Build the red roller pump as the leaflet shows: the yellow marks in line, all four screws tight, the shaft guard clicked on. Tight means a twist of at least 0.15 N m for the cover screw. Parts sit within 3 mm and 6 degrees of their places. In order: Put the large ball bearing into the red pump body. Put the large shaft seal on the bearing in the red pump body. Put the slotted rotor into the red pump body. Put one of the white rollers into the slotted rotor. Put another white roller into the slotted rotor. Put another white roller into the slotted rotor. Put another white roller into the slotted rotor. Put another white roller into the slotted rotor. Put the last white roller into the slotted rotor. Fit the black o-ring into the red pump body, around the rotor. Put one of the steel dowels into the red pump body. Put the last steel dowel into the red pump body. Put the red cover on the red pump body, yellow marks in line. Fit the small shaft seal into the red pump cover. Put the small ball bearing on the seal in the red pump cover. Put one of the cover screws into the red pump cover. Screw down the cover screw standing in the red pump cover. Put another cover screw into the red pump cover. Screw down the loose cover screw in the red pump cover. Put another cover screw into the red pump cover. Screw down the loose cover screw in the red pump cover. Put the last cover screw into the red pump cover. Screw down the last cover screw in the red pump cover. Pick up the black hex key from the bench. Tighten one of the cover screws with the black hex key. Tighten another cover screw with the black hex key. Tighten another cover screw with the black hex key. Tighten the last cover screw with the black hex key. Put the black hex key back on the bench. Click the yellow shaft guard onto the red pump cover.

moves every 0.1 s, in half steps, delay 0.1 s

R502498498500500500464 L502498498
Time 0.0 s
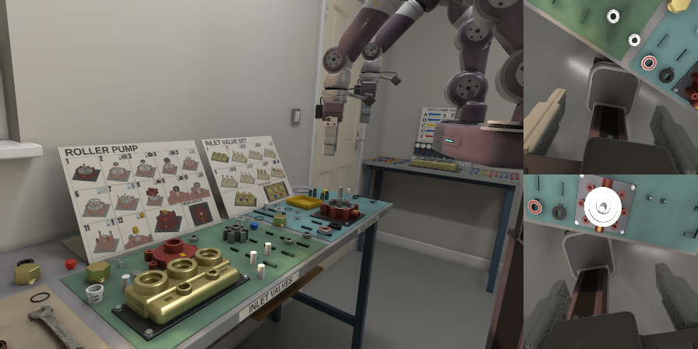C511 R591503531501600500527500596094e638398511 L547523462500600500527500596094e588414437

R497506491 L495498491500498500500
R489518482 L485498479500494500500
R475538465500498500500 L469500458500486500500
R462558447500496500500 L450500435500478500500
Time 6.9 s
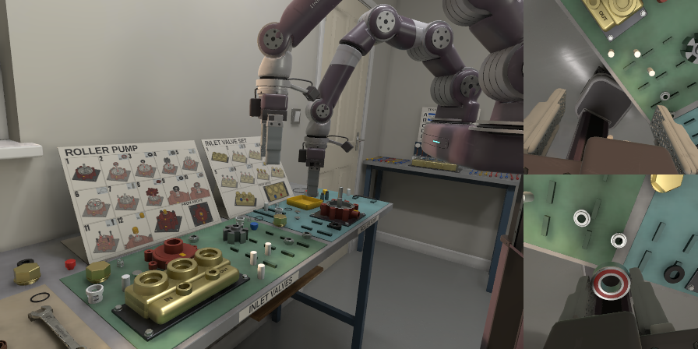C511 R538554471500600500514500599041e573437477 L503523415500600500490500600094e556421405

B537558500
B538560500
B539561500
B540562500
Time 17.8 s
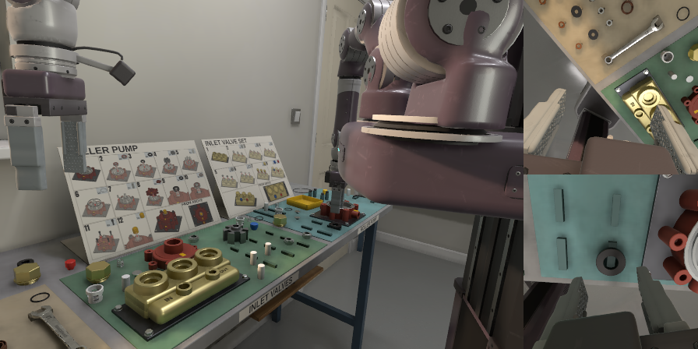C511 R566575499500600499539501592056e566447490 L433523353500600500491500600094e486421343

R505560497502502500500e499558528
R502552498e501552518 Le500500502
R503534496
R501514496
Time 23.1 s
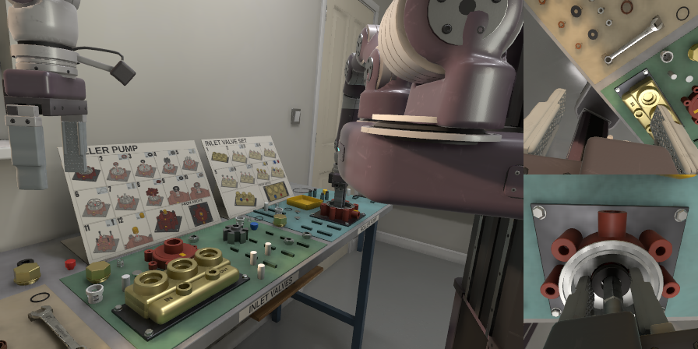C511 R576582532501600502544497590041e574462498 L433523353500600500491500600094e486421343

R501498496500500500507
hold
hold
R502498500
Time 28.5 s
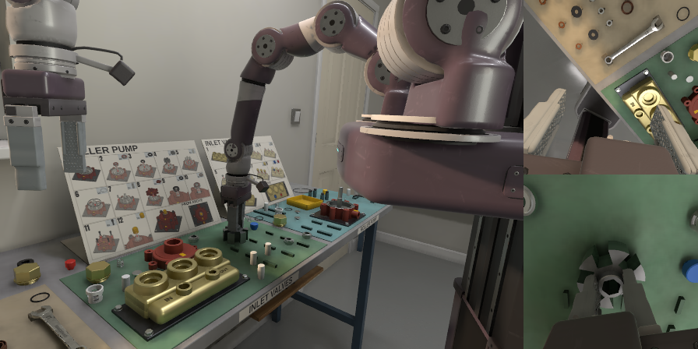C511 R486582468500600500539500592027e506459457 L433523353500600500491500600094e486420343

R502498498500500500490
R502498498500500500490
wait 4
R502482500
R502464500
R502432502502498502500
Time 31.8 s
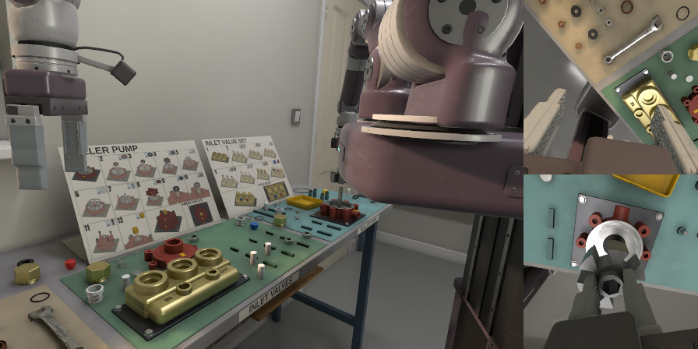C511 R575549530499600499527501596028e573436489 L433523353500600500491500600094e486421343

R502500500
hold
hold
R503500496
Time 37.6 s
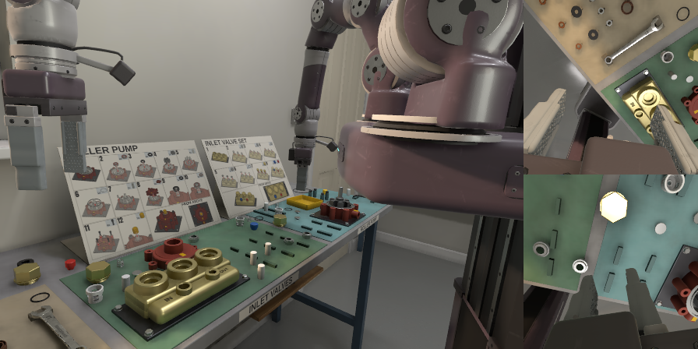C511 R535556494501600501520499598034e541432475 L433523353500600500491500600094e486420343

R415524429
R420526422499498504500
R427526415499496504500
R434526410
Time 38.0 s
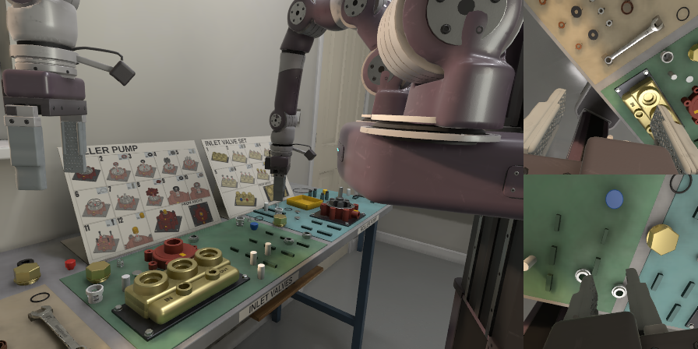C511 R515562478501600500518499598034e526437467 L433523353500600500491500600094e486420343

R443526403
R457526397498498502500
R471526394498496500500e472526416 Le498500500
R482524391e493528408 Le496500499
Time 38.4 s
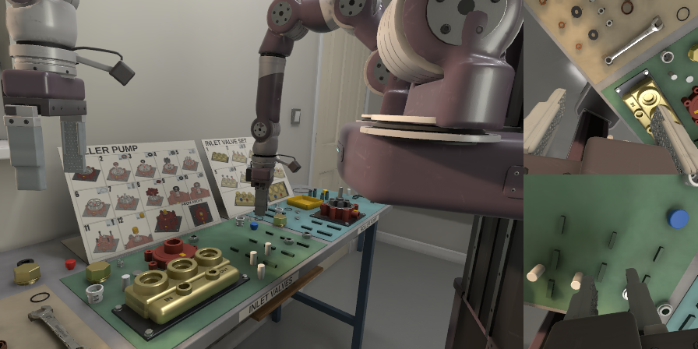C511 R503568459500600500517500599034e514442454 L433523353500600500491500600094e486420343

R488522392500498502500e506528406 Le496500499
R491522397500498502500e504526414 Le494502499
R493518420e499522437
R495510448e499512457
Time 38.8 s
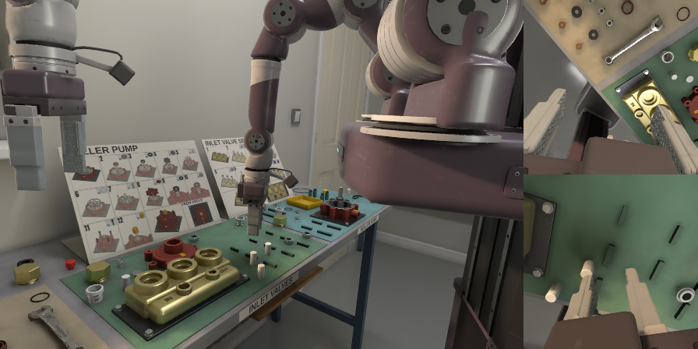C511 R500573438500600500515500599034e512447435 L433523353500600500491500600094e486420343

R498504475e500506478
Re501502492
R502500498500498500500
hold
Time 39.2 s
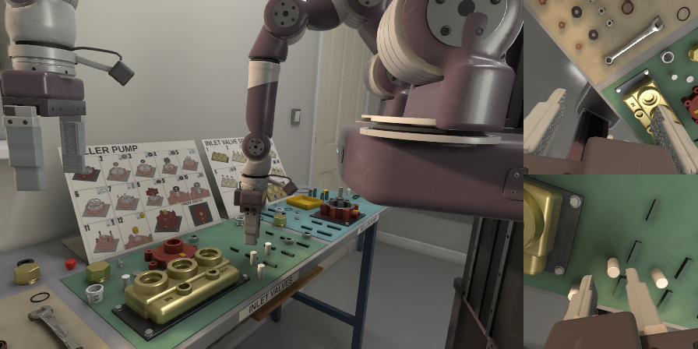C511 R499575431500600500515500599034e512449430 L433523353500600500491500600094e486420343

hold
R504510501
R508522501e504522503 Le498500500
R510532502e506534501 Le496500499
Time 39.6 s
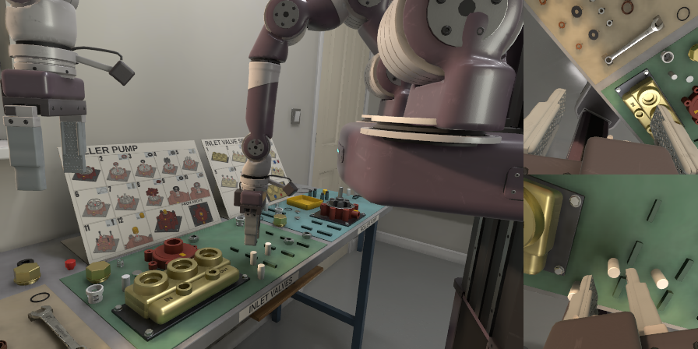C511 R499576431500600500514500599034e511450430 L433523353500600500491500600094e486420343

R510536502e506538501 Le497500504
R506534501e504536501 Le497502504
R502526500500500502500e504528501 Le498502502
R502514498e502516500
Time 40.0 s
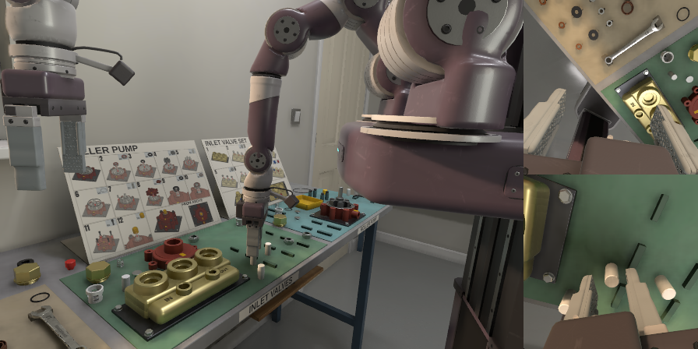C511 R500583431500600500514500599034e512457430 L433523353500600500491500600094e486420343

hold
hold
hold
hold
hold
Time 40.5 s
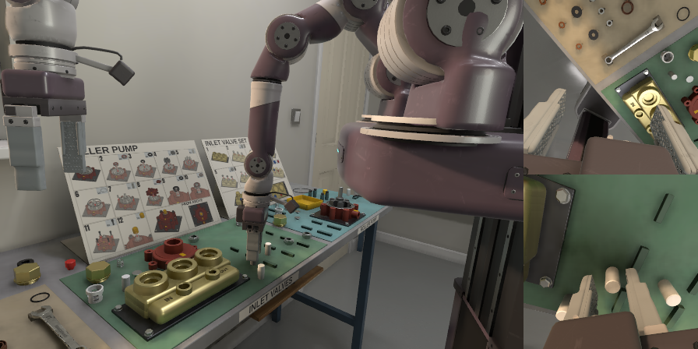C511 R500585431500600500514500599034e513459430 L433523353500600500491500600094e486420343

R502498502
R501500504
hold
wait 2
R502498500500500500466
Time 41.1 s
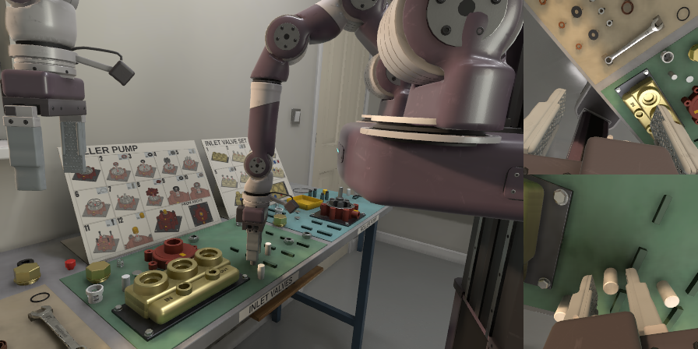C511 R500585432500600500514500599034e513459430 L433523353500600500491500600094e486420343

hold
hold
hold
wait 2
R502482500
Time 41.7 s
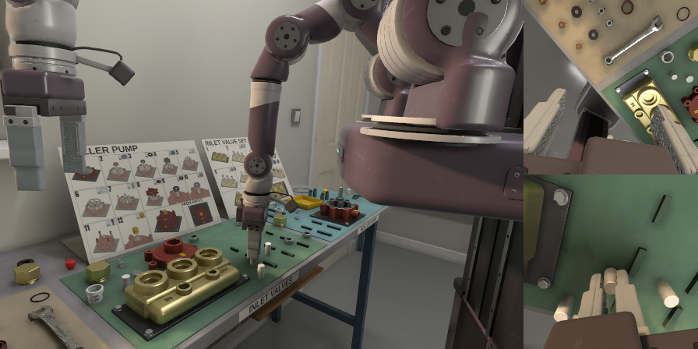C511 R500585432500600500514500599015e513459430 L433523353500600500491500600094e486420343

R502460500e522468500
R503432505e534442502 Le498502498
R511414516
R525426547
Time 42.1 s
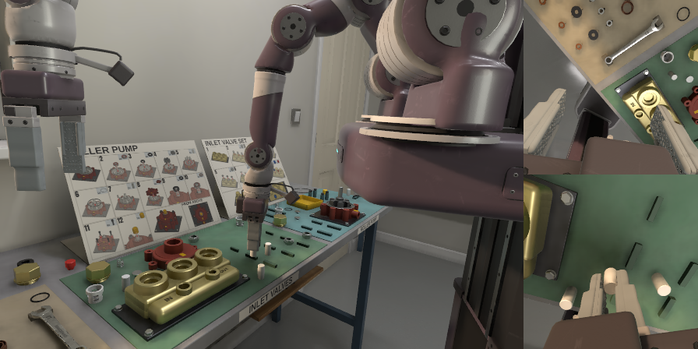C511 R500580432499600500514500599015e517452430 L433523353500600500491500600094e486420343

R535452579
R544478601
R547494607
R551500608
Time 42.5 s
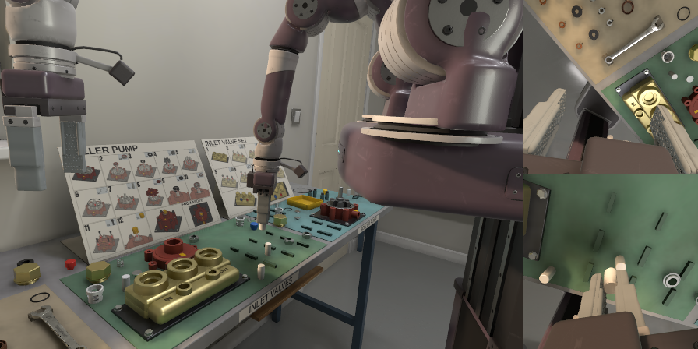C511 R506566446499600499514501599015e524442440 L433523353500600500491500600094e486420343

R551500608
R551498608
R551500608
R551500608
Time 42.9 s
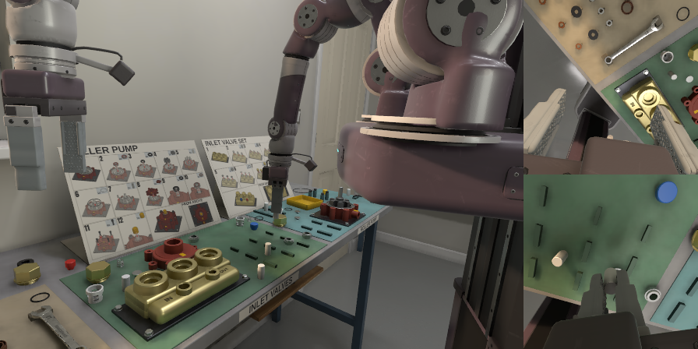C511 R516567468499600498514502599015e532442455 L433523353500600500491500600094e486420343

R553500606
R558498603
R565498598
R574498592
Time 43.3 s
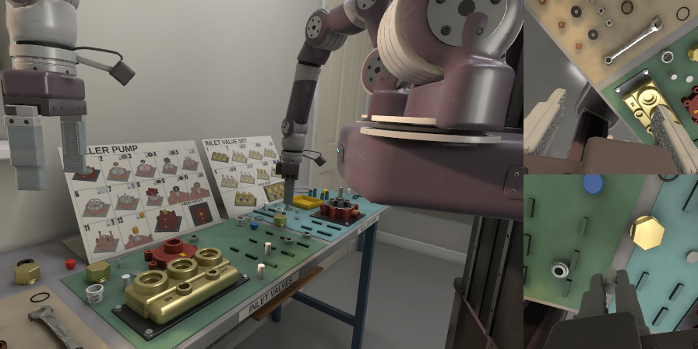C511 R524567487499600499514502599015e541444468 L433523353500600500491500600094e486420343

R581500585
R583500583
R584498581
R584498581
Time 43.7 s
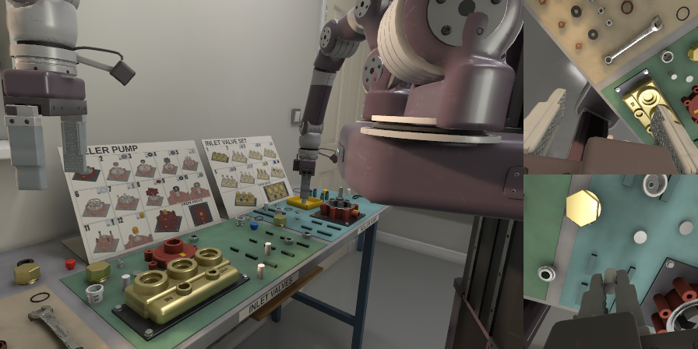C511 R541567507498600499514501599015e552447478 L433523353500600500491500600094e486420343

R584498579502500498500
R584498579
R579498574
R561500557
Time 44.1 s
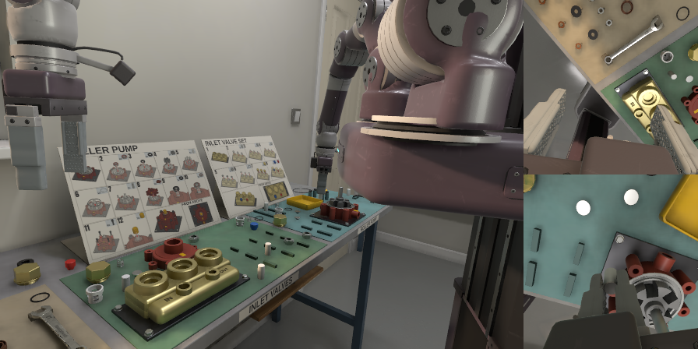C511 R558567524498600499514501599015e563451486 L433523353500600500491500600094e486420343

R540500537
R520498516
R508498503
hold
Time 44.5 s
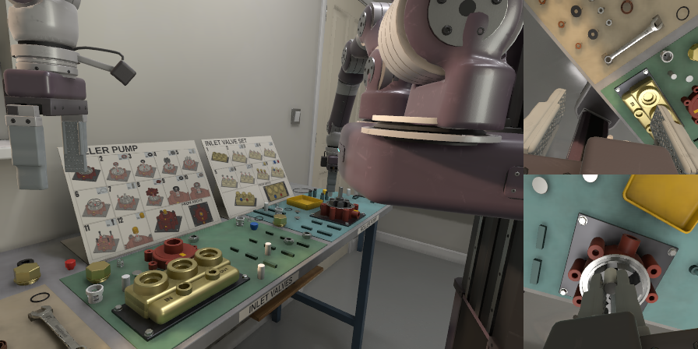C511 R567567533499600499514501599015e569455489 L433523353500600500491500600094e486420343

hold
hold
hold
R501496496
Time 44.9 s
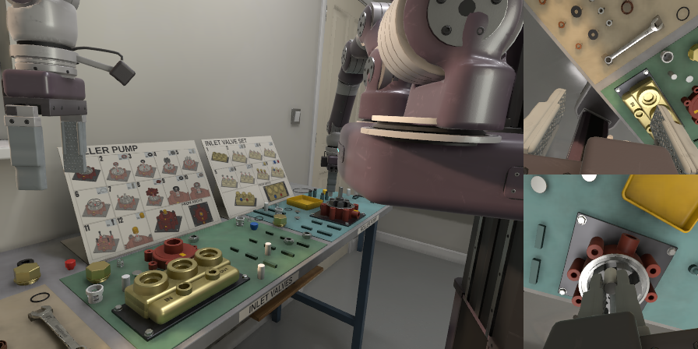C511 R567567533499600500514500599015e569455490 L433523353500600500491500600094e486420343

hold
hold
R503498496
hold
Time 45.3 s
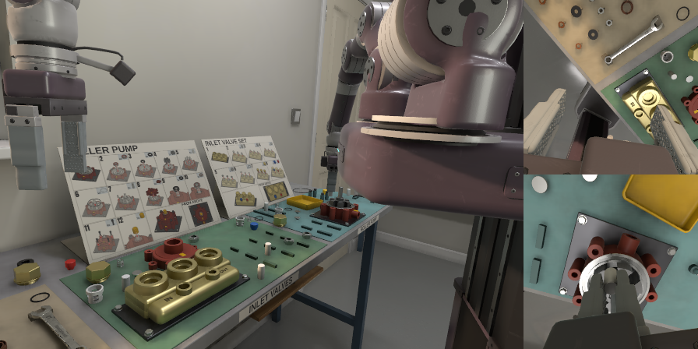C511 R567567533499600500514500599015e569455489 L433523353500600500491500600094e486420343

hold
R509504497
R515508496
R511508498
R504506499
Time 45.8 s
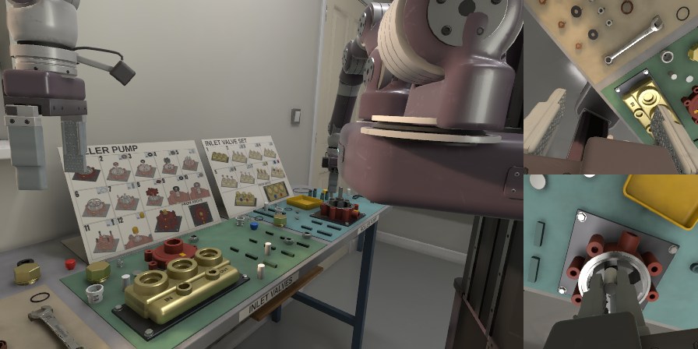C511 R569568533499600500514501599015e570456490 L433523353500600500491500600094e486420343

R502506498
R503508496
R501510496
R500510498
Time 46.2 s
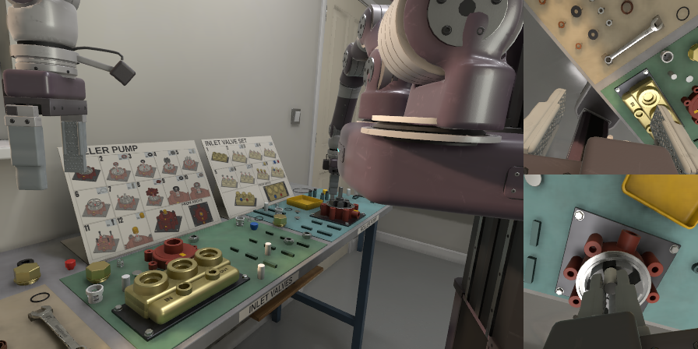C511 R569570533499600500514501599015e570457490 L433523353500600500491500600094e486420343

R502506498
hold
hold
hold
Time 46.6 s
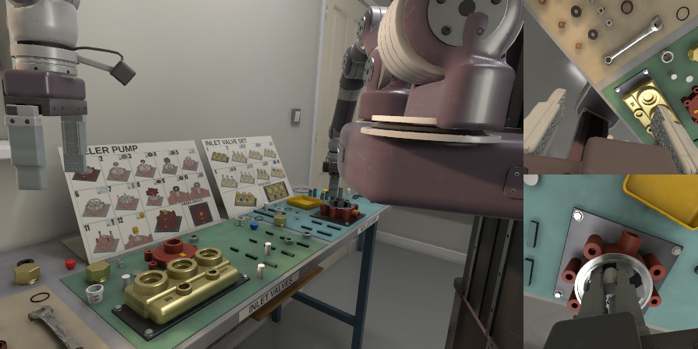C511 R569572533499600500514500599015e570459491 L433523353500600500491500600094e486420343

R500508498
R500518498
R500516498
R501506496500500500510
hold
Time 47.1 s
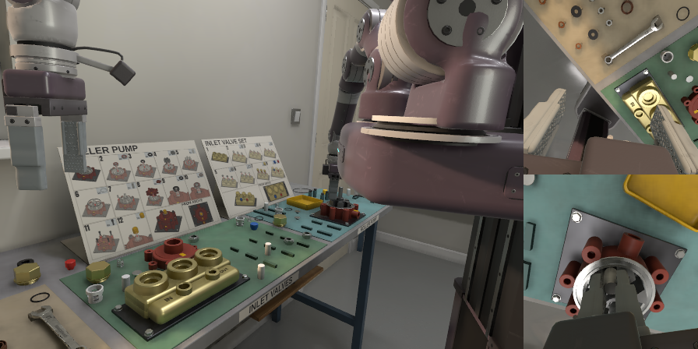C511 R569575533499600499514501599015e570461491 L433523353500600500491500600094e486420343

hold
R502496498
hold
hold
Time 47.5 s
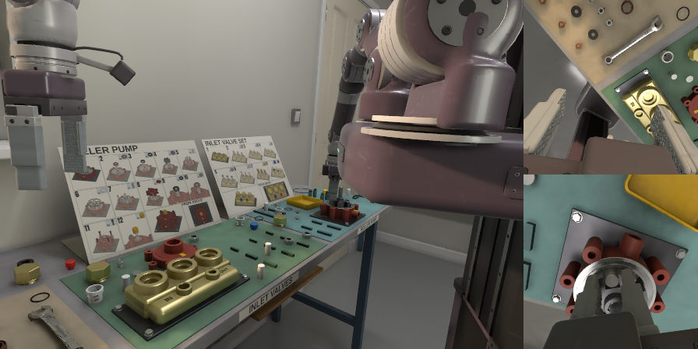C511 R569574533499600499514501599025e570461491 L433523353500600500491500600094e486420343

hold
R500482498
R499462496
R490434486
R480418472500500500510
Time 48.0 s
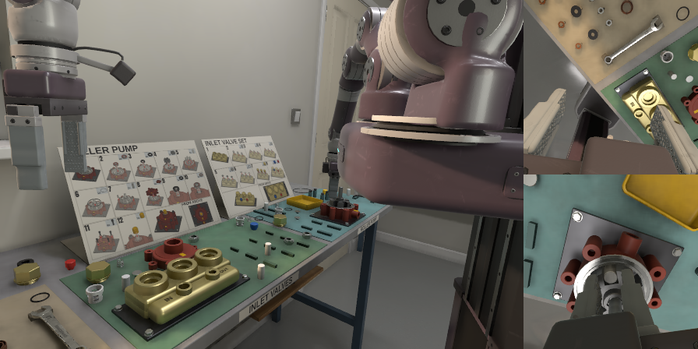C511 R569571533499600500514501599025e570458490 L433523353500600500491500600094e486420343

R460430451
R441456429
R429482419
R425500416
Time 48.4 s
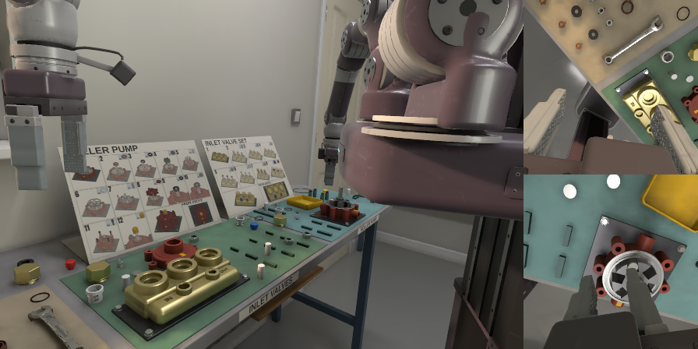C511 R561558524499600500514500599035e565444483 L433523353500600500491500600094e486420343

R425510414
R426512412e452492461
R426512412e452494459
R423512414e448496461
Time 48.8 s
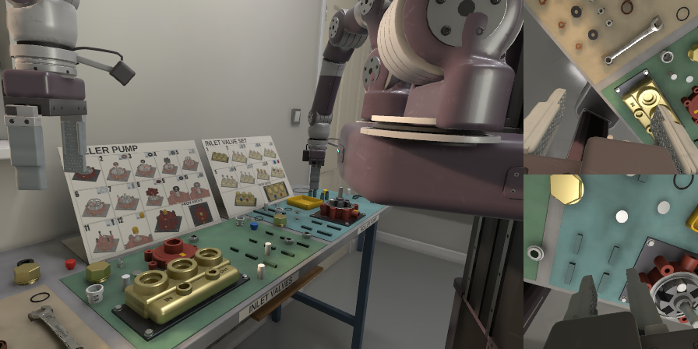C511 R545559507500600500514500599035e555440475 L433523353500600500491500600094e486420343

R421512418e445500464
R418514419e443504464
R418514423e442506462
R418514423e440512459
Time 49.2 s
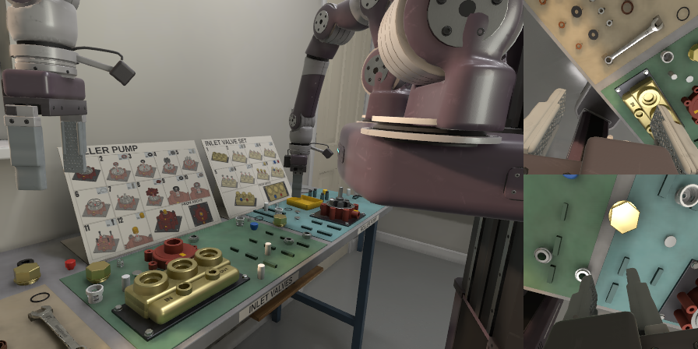C511 R531562492500600500514500599035e543440467 L433523353500600500491500600094e486420343

R418516419e441514455
R423516414e446516450 Le500500500
R430516409
R437516406
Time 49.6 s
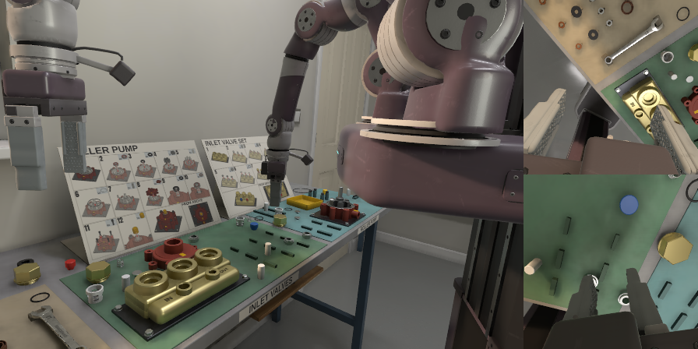C511 R512565475501600501514499599035e531443458 L433523353500600500491500600094e486420343

R446516400
R457516395
R472516390
R488516389
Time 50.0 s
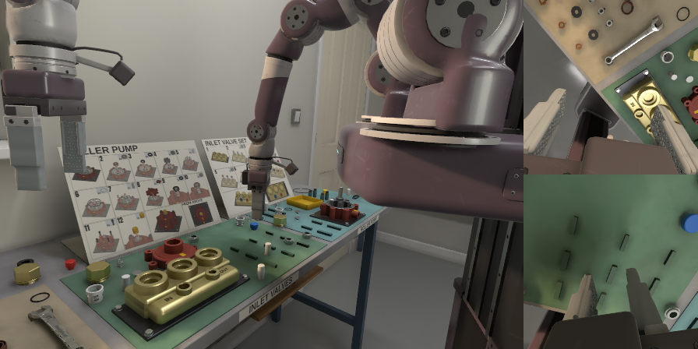C511 R500569455501600501514499599035e521445445 L433523353500600500491500600094e486420343

R505516387
R517518387
R523516388
R526516397
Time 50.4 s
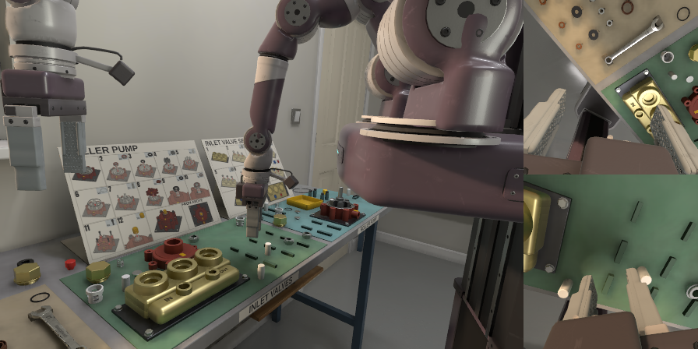C511 R500572433500600501514499599035e518447430 L433523353500600500491500600094e486420343

R520512420
R515508448
R509504473
hold
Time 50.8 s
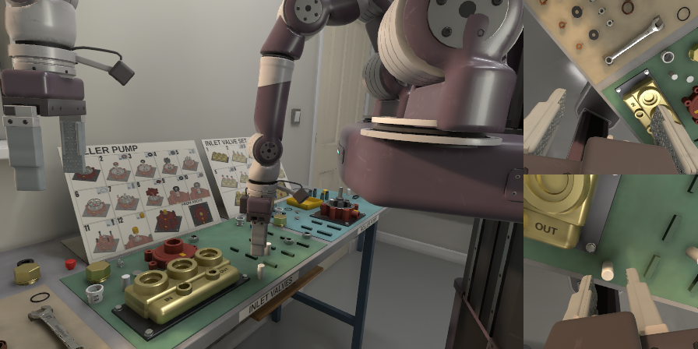C511 R503575416500600501514499599035e519449418 L433523353500600500491500600094e486420343

R504500499498500500500
hold
hold
R504510501
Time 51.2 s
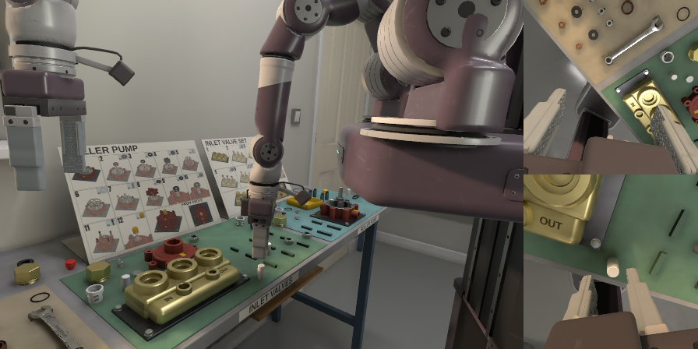C511 R504575415500600500514500599035e518449417 L433523353500600500491500600094e486420343

R506522501
R508532501e502534500 Le498500500
R508536501e508538501 Le498498500
R506534501e504534501 Le496500499
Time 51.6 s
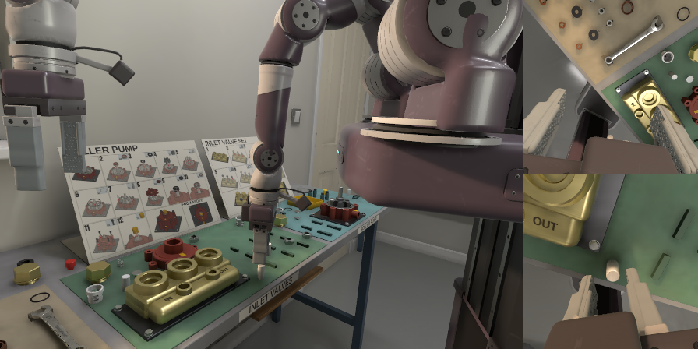C511 R504579415500600500514500599035e518453417 L433523353500600500491500600094e486420343

R504524501
R502512500
hold
hold
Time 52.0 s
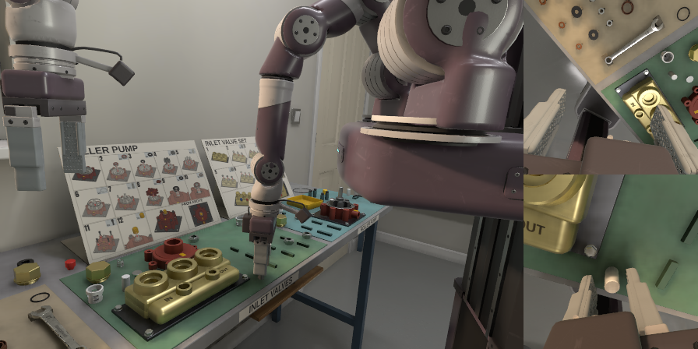C511 R505585415500600500514500599035e518459417 L433523353500600500491500600094e486420343

hold
hold
hold
R502500502
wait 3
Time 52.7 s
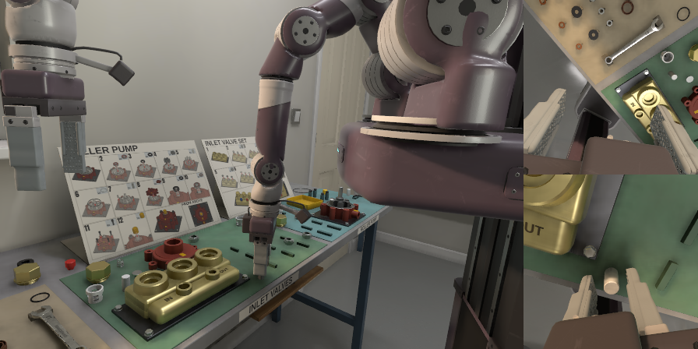C511 R505585415500600500514500599035e518459417 L433523353500600500491500600094e486420343

R502498500500500500466
hold
hold
hold
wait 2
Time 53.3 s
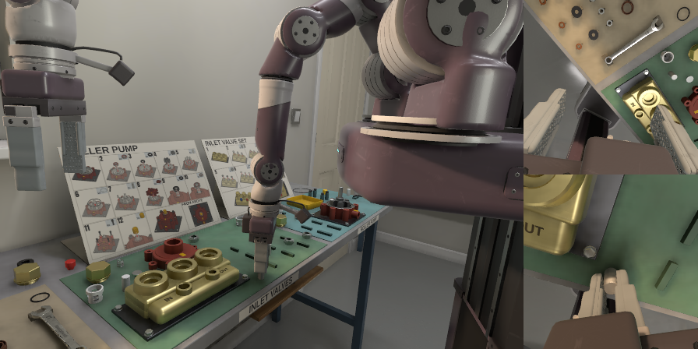C511 R505585415500600500514500599014e518459417 L433523353500600500491500600094e486420343

R504482501
R504462503
R501432506
R498408512
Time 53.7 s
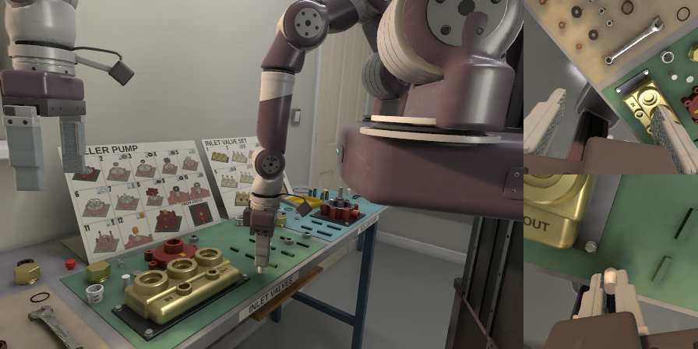C511 R505580416500600500514500599014e519456417 L433523353500600500491500600094e486420343

R494402534
R490410557
R484434584
R481458602
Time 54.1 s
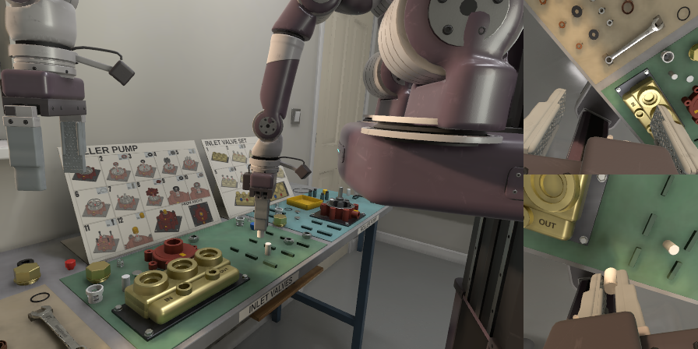C511 R503561424499600499514501599015e525439423 L433523353500600500491500600094e486420343

R481478612
R485486615
R501490616
R517490614504500501500
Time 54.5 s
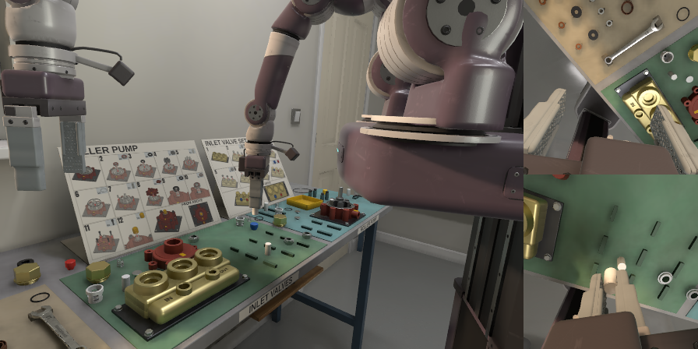C511 R500557447500600498514502599015e527435437 L433523353500600500491500600094e486420343

R536490610e527500557
R549490606e533500554
R563490598e538498551
R571490593e542494550
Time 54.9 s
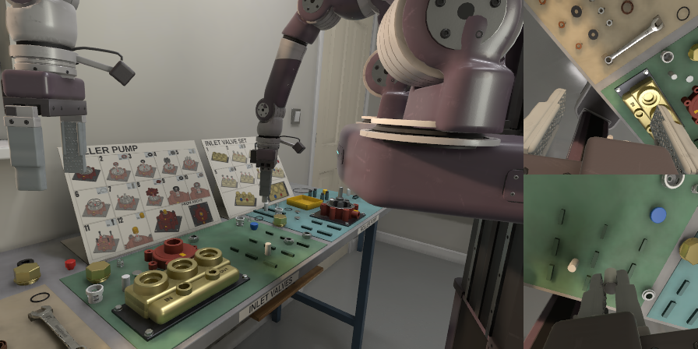C511 R507555468499600499514501599015e532435449 L433523353500600500491500600094e486420343

R581490585e547494545
R588490580e550494541
R593492573e551494537
R596492569e553496535
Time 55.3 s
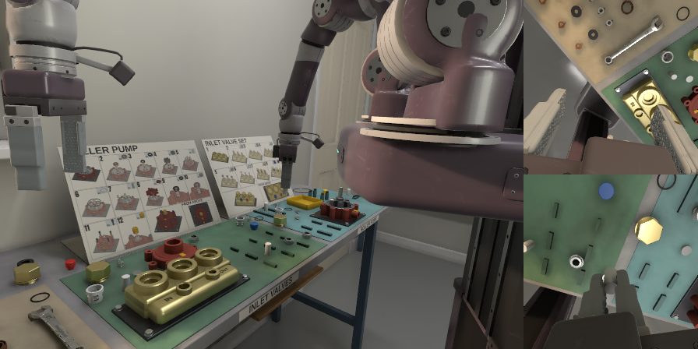C511 R524553485498600499514501599015e542434459 L433523353500600500491500600094e486420343

R598492567e553498533
R598492565503500496500e552500531
R596492567e552504531
R594492569e549506533
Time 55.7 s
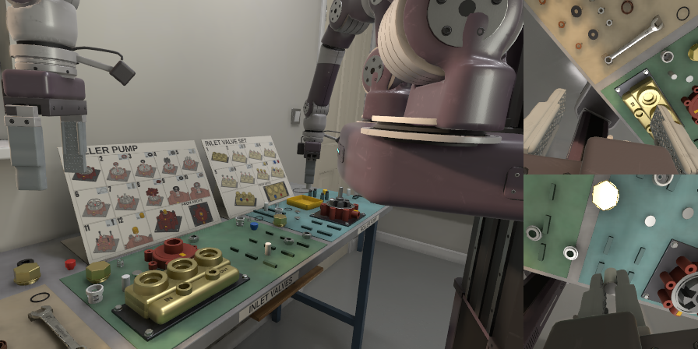C511 R543552499499600499514501599015e554433466 L433523353500600500491500600094e486420343

R596492569e549512533 Le500498500
R596492571
R594492571
R594494571
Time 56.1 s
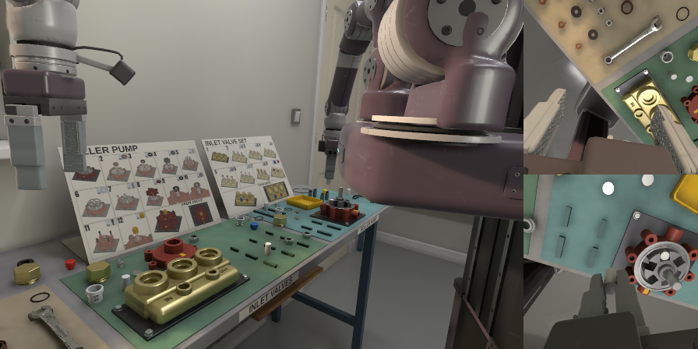C511 R562550513499600499514501599015e565436473 L433523353500600500491500600094e486420343

R592506570
R586522565
R570550552
R551572535
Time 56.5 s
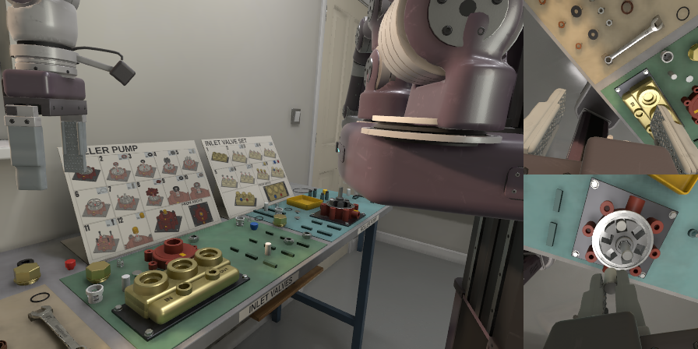C511 R580553527499600499514501599015e575442481 L433523353500600500491500600094e486420343

R528570517
R511548506
R502524498
hold
